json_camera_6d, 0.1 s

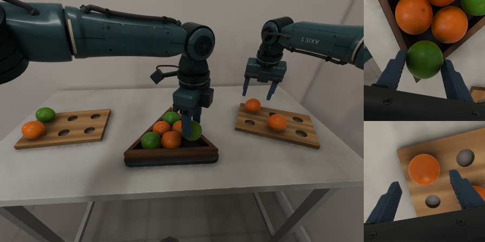R 266 -96 602, 6 69 73, 93 22 -29, 71. L 27 13 451, 1 79 61, 45 -55 70, 52. Base. Head -4 38. Camera 384, 0 -79 -61
{"right": {"position": [0.266, -0.096, 0.602], "rotation": [0.361, -0.693, 0.625, 0.931, 0.225, -0.288], "gripper": 0.071}, "left": {"position": [0.027, 0.013, 0.451], "rotation": [-0.893, -0.266, 0.363, 0.450, -0.551, 0.703], "gripper": 0.052}, "base": [0.000, 0.000, 0.000], "head": [-0.062, 0.658]}

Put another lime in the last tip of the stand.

{"right": {"position": [0.267, -0.088, 0.611], "rotation": [0.361, -0.693, 0.624, 0.931, 0.224, -0.289], "gripper": 0.071}, "left": {"position": [0.026, 0.023, 0.458], "rotation": [-0.892, -0.267, 0.363, 0.451, -0.551, 0.702], "gripper": 0.046}, "base": [0.000, 0.000, 0.000], "head": [-0.060, 0.657]}
